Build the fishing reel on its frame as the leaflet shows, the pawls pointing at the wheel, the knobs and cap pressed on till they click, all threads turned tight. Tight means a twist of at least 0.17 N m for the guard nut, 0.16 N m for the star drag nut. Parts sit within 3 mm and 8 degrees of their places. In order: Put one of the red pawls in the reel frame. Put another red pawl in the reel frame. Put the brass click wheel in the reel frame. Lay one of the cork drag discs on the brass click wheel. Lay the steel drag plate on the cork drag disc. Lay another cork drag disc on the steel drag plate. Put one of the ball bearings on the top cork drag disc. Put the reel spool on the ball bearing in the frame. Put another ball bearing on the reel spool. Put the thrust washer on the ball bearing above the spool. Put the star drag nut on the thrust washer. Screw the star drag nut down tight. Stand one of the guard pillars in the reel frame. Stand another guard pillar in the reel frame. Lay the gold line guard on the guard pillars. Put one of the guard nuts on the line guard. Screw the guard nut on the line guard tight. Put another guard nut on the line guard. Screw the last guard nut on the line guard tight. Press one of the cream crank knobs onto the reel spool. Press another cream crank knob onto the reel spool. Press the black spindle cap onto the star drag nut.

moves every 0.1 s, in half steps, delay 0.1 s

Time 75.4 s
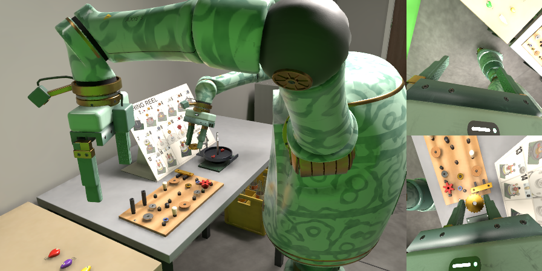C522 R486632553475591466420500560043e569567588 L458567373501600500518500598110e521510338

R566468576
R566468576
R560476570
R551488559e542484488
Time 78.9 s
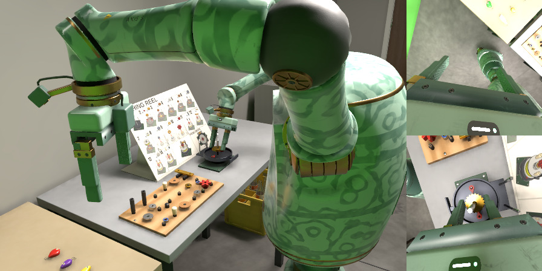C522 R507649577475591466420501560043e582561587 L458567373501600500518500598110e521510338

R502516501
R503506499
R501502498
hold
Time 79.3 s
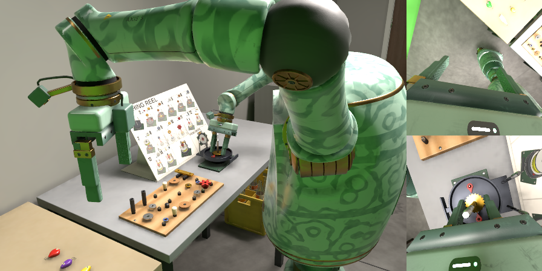C522 R507654577475591466420500560043e580563587 L458567373501600500518500598110e521510338

hold
R500500500500500500510
R500500500500500500505
hold
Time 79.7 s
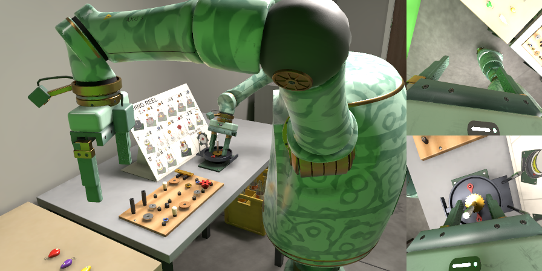C522 R507654577475591466420501560053e580563587 L458567373501600500518500598110e521510338

hold
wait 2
R500480500
R500456500
R500424500
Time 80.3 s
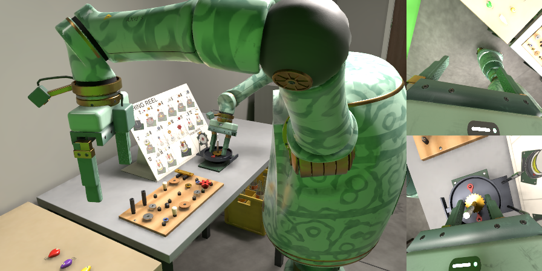C522 R507653577475591466420501560048e580562587 L458567373501600500518500598110e521510338

R501402498
R501390498
R497394493e531482491
R475426473501502498500
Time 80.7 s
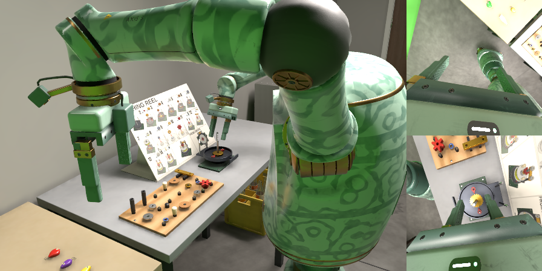C522 R507634577475591467420500560048e587556585 L458567373501600500518500598110e521510338

R451468449502504497497
R437512434503506495500
R434540431502506497500
R434552431504506498500
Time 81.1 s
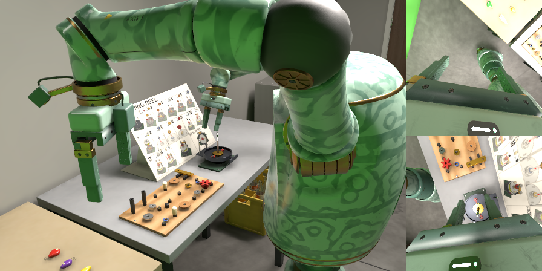C522 R498625568476592469422501563045e582559586 L458567373501600500518500598110e521510338

R435552430504506498500
R433552429504506498500
R432552430504506498500
R434554431507506497500
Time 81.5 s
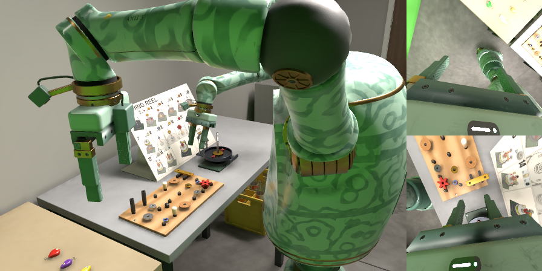C522 R484637554477593472425501566045e565570588 L458566373501600500518500598110e521510338

R436552433507506497500
R439548435504504498500
R446544443504504498500
R463534461
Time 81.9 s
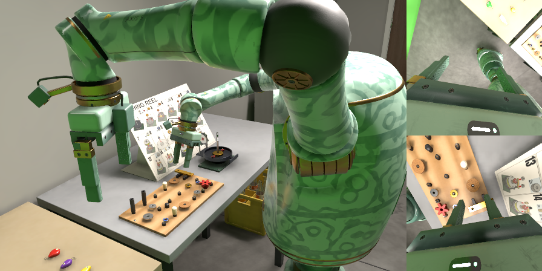C522 R471648539479595476427501569045e547582583 L458567373501600500518500598110e521510338

R480522479502502501500
R493510493
hold
R500500500
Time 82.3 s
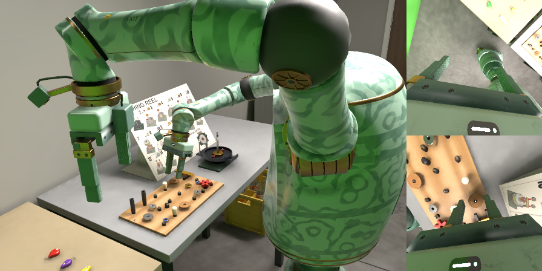C522 R465653533479595478428501570045e540586579 L458567373501600500518500598110e521510338

hold
hold
R502498501
hold
hold
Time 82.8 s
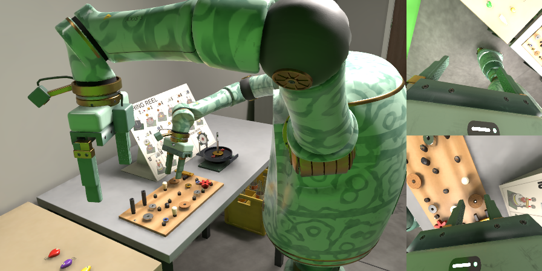C522 R465653533479595478428501570045e540586579 L458567373501600500518500598110e521510338

R500514500
R500526500
R502528501
R502520501
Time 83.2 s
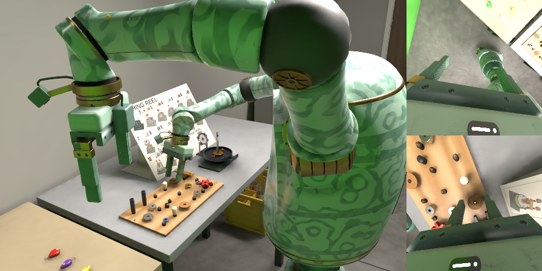C522 R465657533479595478428501570045e539588578 L458567373501600500518500598110e521510338

hold
hold
R500500500
R500500500500502500486
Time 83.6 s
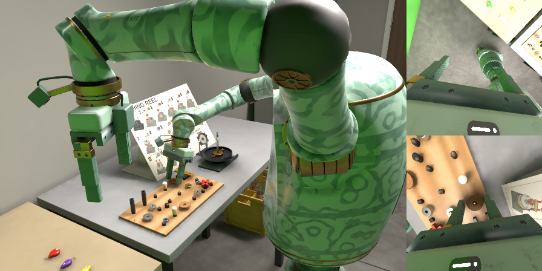C522 R465659533479595478428501570045e539589578 L458567373501600500518500598110e521510338

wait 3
R500500500500500500492
hold
hold
R502486501
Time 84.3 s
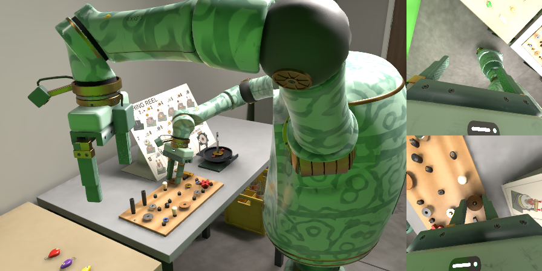C522 R465659533479595478429501570036e539589578 L458567373501600500518500598110e521510338

R505474503
R521460522
R543454545
R559448560500502500500
